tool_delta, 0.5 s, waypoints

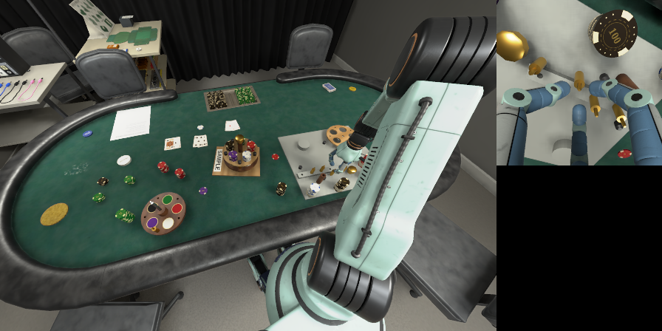R 409 632 425, 0 100 0, -99 0 -15, 27, tips 0 -21 146, 18 11 147, -19 11 147. Base. Camera 1477, 0 83 56, 100 0 0

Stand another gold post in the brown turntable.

R500500535500500500501t500500500i500500500m500500500 B500500500
